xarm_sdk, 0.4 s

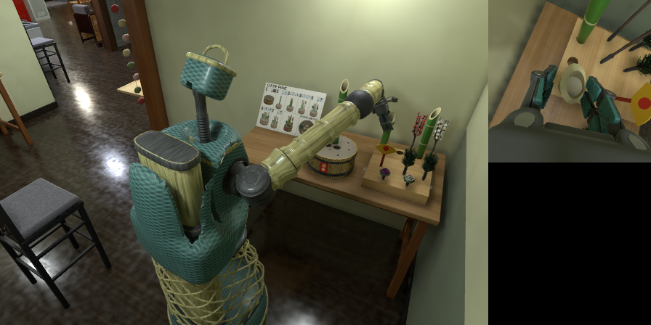R 1012 -428 152, 11 -48 -87, -97 -23 0, 54. Base. Camera -629 -738 1020, 62 51 -59, 61 -79 -3
arm.set_servo_cartesian([1012.0, -428.1, 151.9, 179.9, -29.4, -76.8])
arm.set_gripper_position(411)
base.move(0.0, 0.0, 0.0)

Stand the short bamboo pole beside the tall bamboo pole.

arm.set_servo_cartesian([1009.9, -427.9, 148.5, 180.4, -34.1, -50.2])
